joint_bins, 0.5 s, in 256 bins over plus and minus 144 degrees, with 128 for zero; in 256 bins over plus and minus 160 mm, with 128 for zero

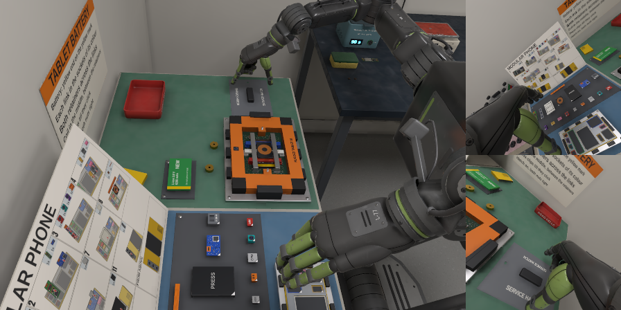R joints 122 87 -119 116 73 -59 34, 446 -394 53, 0 0 -100, 100 0 0, 70, tips 15 -12 123, 16 102 125, 6 43 76, -10 40 66, -21 40 59. L joints 113 70 -72 118 88 -97 47, 409 295 248, 0 0 -100, -100 0 0, 96, tips 15 12 123, 21 -106 124, 4 -106 125, -13 -107 122, -28 -104 102. Torso joints 333. Base. Camera 577 536 710, -7 -68 -73, -100 3 7

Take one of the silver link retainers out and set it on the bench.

128 126 129 130 128 125 131 118 128 144 124 128 112 125 128 128 127 128 128 128 128 128 128 128 128 128 128 128 128 128 255 128 128 128 128 128 128 128 128 128 128 128 128 128 128 128 128 128 128 128
